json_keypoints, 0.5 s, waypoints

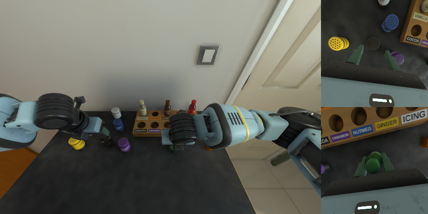R 429 -60 916, 33 0 -94, 1 -100 0, 39. L 444 263 967, 34 1 -94, 0 -100 0, 61. Base. Head 0 42. Camera 182 0 1352, 74 0 -67, 0 -100 0
{"right": {"points": [389.3, -59.9, 1029.0, 429.3, -30.3, 915.8, 429.6, -89.7, 916.0]}, "left": {"points": [403.6, 262.7, 1080.1, 444.1, 222.8, 966.9, 443.9, 303.9, 967.3]}, "base": [0.0, 0.0, 0.000], "head": [0.002, 0.733]}

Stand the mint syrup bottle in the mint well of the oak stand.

{"right": {"points": [389.1, -60.8, 1031.9, 429.2, -33.8, 918.9, 429.8, -86.3, 918.8]}, "left": {"points": [403.1, 261.6, 1079.8, 444.0, 222.9, 966.3, 443.9, 304.0, 967.6]}, "base": [0.3, 0.0, 0.000]}
